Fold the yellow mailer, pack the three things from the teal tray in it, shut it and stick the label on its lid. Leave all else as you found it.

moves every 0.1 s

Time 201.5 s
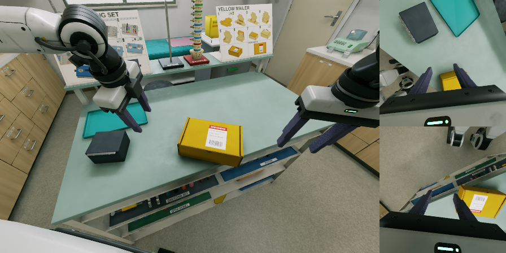C546 R572580306503599510403500524070e623535250 L461580334506596526523473594070e387509288

done
